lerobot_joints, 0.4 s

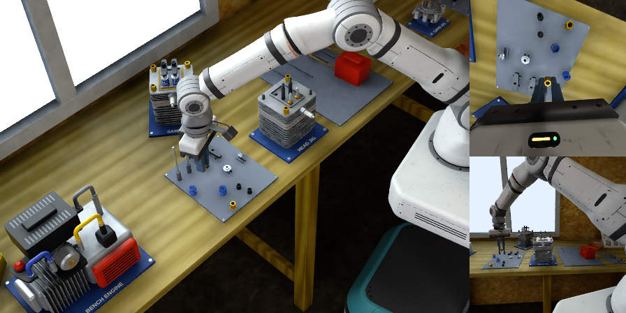R joints -39 44 76 0 60 -151, 560 411 64, 0 0 -100, -18 98 0, 12. Torso joints 464. Base. Camera -150 1203 1247, 41 -53 -74, -83 -56 -6
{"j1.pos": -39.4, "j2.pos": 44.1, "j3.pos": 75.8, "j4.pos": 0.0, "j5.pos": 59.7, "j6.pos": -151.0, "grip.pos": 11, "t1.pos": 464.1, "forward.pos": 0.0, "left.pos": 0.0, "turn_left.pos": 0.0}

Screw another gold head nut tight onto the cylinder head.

{"j1.pos": -36.0, "j2.pos": 30.7, "j3.pos": 90.2, "j4.pos": -0.1, "j5.pos": 59.2, "j6.pos": -153.4, "grip.pos": 6, "t1.pos": 464.0, "forward.pos": -0.1, "left.pos": 0.0, "turn_left.pos": 0.0}
